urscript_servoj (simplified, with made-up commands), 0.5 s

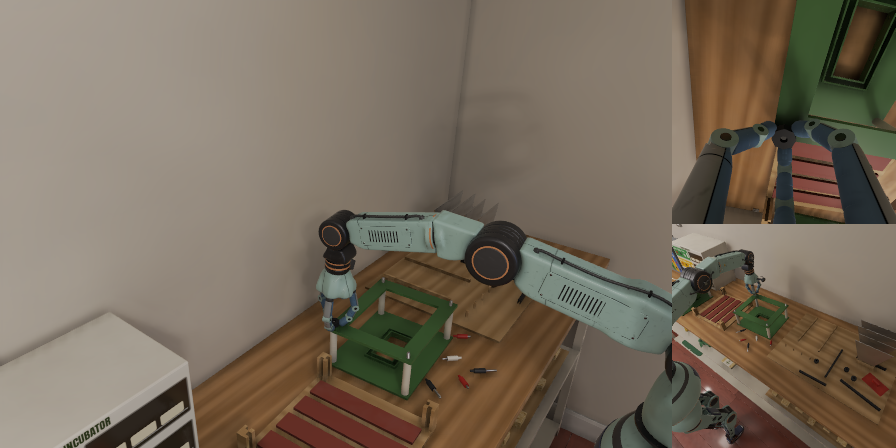R joints -6 66 32 0 75 -158, 704 80 952, 4 1 -100, -96 27 -3, 22, tips 0 -18 147, 16 9 146, -17 11 146. Torso joints 311. Base. Camera 70 955 1739, 53 -73 -44, -80 -60 2
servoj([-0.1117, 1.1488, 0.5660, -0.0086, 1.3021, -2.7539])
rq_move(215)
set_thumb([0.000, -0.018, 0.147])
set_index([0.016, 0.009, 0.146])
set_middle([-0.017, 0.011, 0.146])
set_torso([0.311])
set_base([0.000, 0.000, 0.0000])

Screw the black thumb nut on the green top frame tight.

servoj([-0.1136, 1.1524, 0.5585, -0.0143, 1.3073, -1.6750])
rq_move(242)
set_thumb([0.000, -0.008, 0.142])
set_index([0.004, 0.002, 0.140])
set_middle([-0.004, 0.001, 0.140])
